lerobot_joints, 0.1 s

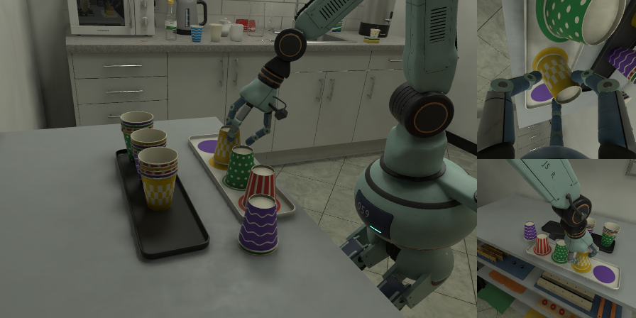R joints 21 -2 129 14 18 -13, 395 -147 936, 40 -13 -91, 86 -29 42, 54, tips 0 -35 147, 31 17 147, -30 18 147. Torso joints 181. Base. Camera 756 667 1306, -37 -82 -44, -92 38 7
{"j1.pos": 20.7, "j2.pos": -2.3, "j3.pos": 129.4, "j4.pos": 13.8, "j5.pos": 18.2, "j6.pos": -13.3, "grip.pos": 38, "thumb_x.pos": 0.0, "thumb_y.pos": -35.2, "thumb_z.pos": 146.8, "index_x.pos": 30.5, "index_y.pos": 17.2, "index_z.pos": 146.9, "middle_x.pos": -30.5, "middle_y.pos": 17.7, "middle_z.pos": 146.8, "t1.pos": 180.6, "forward.pos": 0.0, "left.pos": 0.0, "turn_left.pos": 0.0}

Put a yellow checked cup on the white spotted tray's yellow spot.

{"j1.pos": 20.4, "j2.pos": -1.4, "j3.pos": 130.1, "j4.pos": 14.5, "j5.pos": 16.3, "j6.pos": -13.9, "grip.pos": 42, "thumb_x.pos": 0.0, "thumb_y.pos": -41.2, "thumb_z.pos": 146.3, "index_x.pos": 32.5, "index_y.pos": 20.7, "index_z.pos": 146.4, "middle_x.pos": -32.0, "middle_y.pos": 20.2, "middle_z.pos": 146.3, "t1.pos": 180.6, "forward.pos": -0.1, "left.pos": 0.0, "turn_left.pos": 0.0}
